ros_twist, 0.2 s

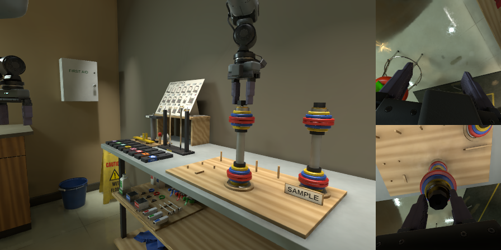R 328 -684 311, 0 0 -100, -63 -77 0, 43. L 278 160 222, 0 0 -100, 0 -100 0, 94. Base. Camera -391 -611 309, 98 15 -12, 16 -99 1

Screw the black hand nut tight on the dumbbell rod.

right_twist: {linear: {x: 0.000, y: 0.000, z: 0.000}, angular: {x: 0.00, y: -0.02, z: 1.96}}
right_gripper: {position: 0.043}
left_twist: {linear: {x: 0.000, y: 0.000, z: 0.000}, angular: {x: 0.00, y: 0.00, z: 0.00}}
left_gripper: {position: 0.094}
cmd_vel: {linear: {x: 0.000, y: 0.000}, angular: {z: 0.00}}
